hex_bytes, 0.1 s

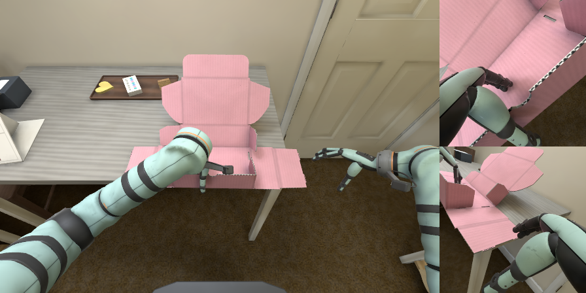R 299 489 289, -50 86 -11, -48 -18 86, 81, tips 13 -11 103, 18 90 104, 4 90 105. L -46 508 286, 0 97 -24, 1 -24 -97, 81, tips 14 7 102, 17 -88 104, 3 -90 105. Base. Head 0 43. Camera 1334, 0 79 62, 100 0 0

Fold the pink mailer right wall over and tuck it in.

7E684F81670B8A68B0000800800800800800800800800800800800800800800800000800800800800800800800800800800800800800800
